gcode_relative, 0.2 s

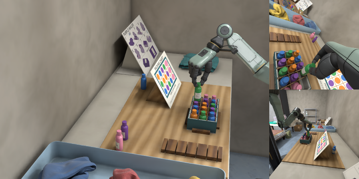R 391 -282 187, 6 1 -100, 100 7 6, 5, tips 20 40 148, 21 74 150, 8 54 76, -13 52 67. Base. Camera 1234 937 908, -35 -82 -46, -92 39 0

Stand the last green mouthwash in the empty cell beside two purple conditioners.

G91 G1 X-0.9 Y-0.4 Z-22.1 A-0.1 B-0.6 C0.1 S0.0
